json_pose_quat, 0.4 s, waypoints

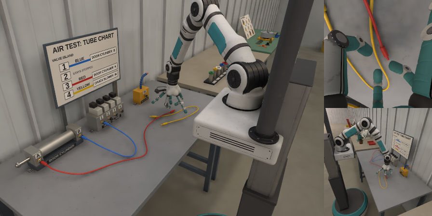R 512 -277 54, -1 0 -100, 1 -100 0, 40, tips 0 -28 133, 110 -36 132, 16 23 133, -17 23 132, -112 -36 129. Base. Camera -104 882 771, 44 -75 -49, -85 -52 3
{"arm": {"position": [0.512, -0.277, 0.054], "rotation": [0.002, -1.000, -0.007, 0.004], "gripper": 0.040, "thumb": [0.000, -0.028, 0.133], "index": [0.110, -0.036, 0.132], "middle": [0.016, 0.023, 0.133], "ring": [-0.017, 0.023, 0.132], "little": [-0.112, -0.036, 0.129]}, "base": [0.000, 0.000, 0.000]}

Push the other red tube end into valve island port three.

{"arm": {"position": [0.513, -0.287, 0.006], "rotation": [0.000, -1.000, -0.017, -0.001], "index": [0.113, -0.037, 0.128], "middle": [0.017, 0.023, 0.133], "little": [-0.113, -0.036, 0.129]}}
